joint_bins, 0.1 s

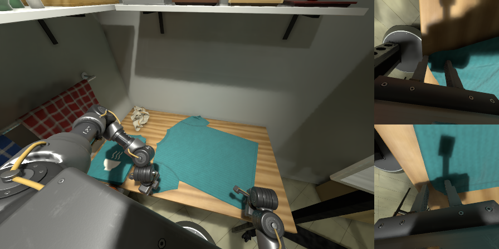R joints -5 3 -16 111 3 -103 104, 369 -188 26, 4 0 -100, 100 0 4, 35. L joints 64 45 -126 123 -49 -43 68, 262 295 24, 0 0 -100, 100 -1 0, 35. Torso joints 878. Base. Head 23 46. Camera 124 32 775, 64 27 -72, 39 -92 0

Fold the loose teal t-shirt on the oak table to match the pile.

128 128 128 126 128 131 128 82 127 128 128 126 130 128 126 82 128 128 128 128 128 128
